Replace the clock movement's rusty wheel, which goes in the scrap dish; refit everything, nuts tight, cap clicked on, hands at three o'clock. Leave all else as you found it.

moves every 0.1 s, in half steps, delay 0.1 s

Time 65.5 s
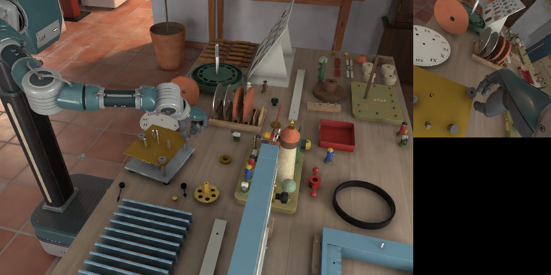C538 R486679481500600500559500581018t515530624i524564625m507563625r490540566l479540559e392619449

R440496554t500499500
R480500540i500494499e503496500
R536500506i500498500
R561500475
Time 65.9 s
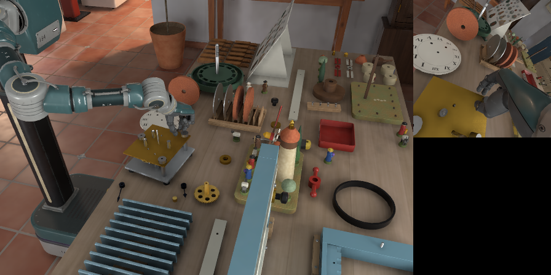C538 R479678488500600499559500580018t515530624i524563625m507564625r490540566l479540559e391618448

R551500454i500501500
R511498465t496508499
R458498497
R435496529t500501500
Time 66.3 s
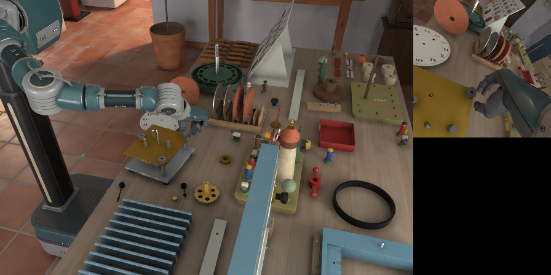C538 R486679481500600500559500581019t515530624i524564626m507563625r490540566l479540559e392619449

R443498551
R484502539i499495499e502498501
R538500508i500499500e540498530
R556500479e546500538
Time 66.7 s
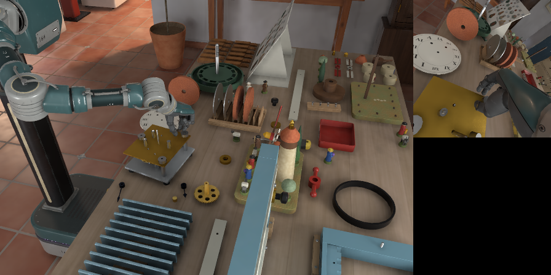C538 R481678487500600499559500580020t517529625i524563625m507564625r490540566l479540559e391618449

R544502459
R528498463t495508499
hold
R497496500t500501500
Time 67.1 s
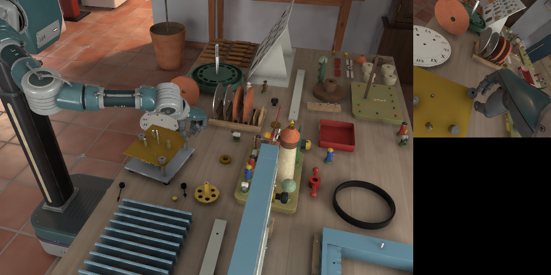C538 R488679481500600500559500581019t515530625i524564626m507563625r490540566l479540559e395619453

hold
Rt500499500
hold
R493500505t500496500i500503500m500504500
